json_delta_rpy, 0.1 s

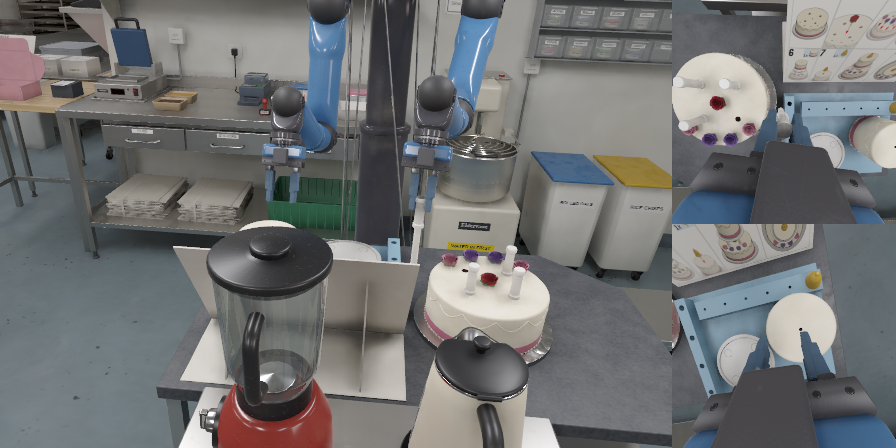R 476 -343 210, 35 -8 -93, -22 -98 0, 46. L 659 -54 272, 32 -12 -94, -34 -94 0, 22. Base. Camera 1598 -309 696, -89 8 -44, 7 100 3

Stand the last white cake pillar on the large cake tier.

{"left": {"position": {"x": -0.9, "y": 22.2, "z": 6.5}, "rotation": {"roll": 0.0, "pitch": 0.0, "yaw": -0.3}, "grip": 0.10}}
